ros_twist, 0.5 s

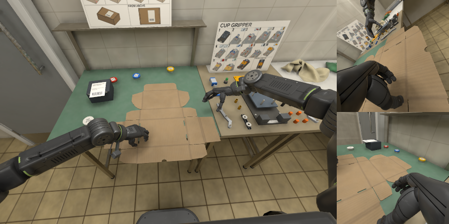R 566 -243 940, -34 43 -83, 83 56 -5, 70, tips 12 -2 105, 18 81 105, 4 80 106, -11 81 102, -23 80 90. L 424 97 879, 3 -5 -100, -50 86 -6, 35, tips 13 -17 104, 17 -64 105, 4 -67 105, -10 -66 102, -23 -68 92. Base. Camera 130 -6 1437, 63 -5 -77, -7 -100 0

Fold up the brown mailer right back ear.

right_twist: {linear: {x: -0.003, y: 0.003, z: 0.043}, angular: {x: 0.39, y: 0.39, z: -0.45}}
right_gripper: {position: 0.073}
right_thumb: {thumb_x: 0.000, thumb_y: -0.004, thumb_z: 0.000}
right_index: {index_x: 0.000, index_y: 0.004, index_z: 0.000}
right_middle: {middle_x: 0.000, middle_y: 0.002, middle_z: 0.000}
right_ring: {ring_x: 0.000, ring_y: 0.004, ring_z: 0.000}
right_little: {little_x: 0.001, little_y: 0.003, little_z: -0.002}
left_twist: {linear: {x: -0.107, y: -0.116, z: -0.003}, angular: {x: -0.10, y: -0.06, z: 0.00}}
left_gripper: {position: 0.019}
left_thumb: {thumb_x: 0.001, thumb_y: -0.019, thumb_z: -0.003}
left_index: {index_x: 0.000, index_y: 0.012, index_z: -0.002}
left_middle: {middle_x: 0.000, middle_y: 0.009, middle_z: -0.001}
left_ring: {ring_x: 0.000, ring_y: 0.006, ring_z: 0.000}
left_little: {little_x: 0.000, little_y: 0.006, little_z: 0.000}
cmd_vel: {linear: {x: 0.000, y: 0.000}, angular: {z: 0.000}}
